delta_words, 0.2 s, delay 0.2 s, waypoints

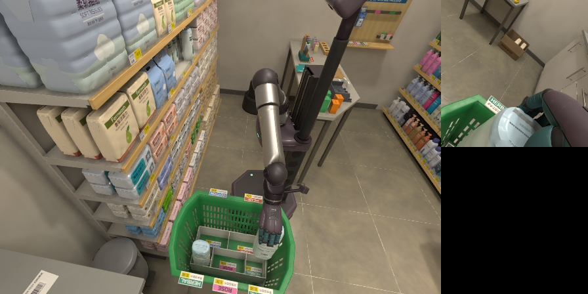R 200 754 329, 0 100 0, -10 0 -100, 49, tips 16 12 125, 21 76 125, 4 77 126, -12 71 122, -27 87 110. Base. Camera 1702, 1 69 72, 100 -2 0

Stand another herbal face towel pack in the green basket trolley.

R right 2 down 109 near 1 cw 1 close 15t500505500i500498499m500498500r500498500l499503499 B501500500
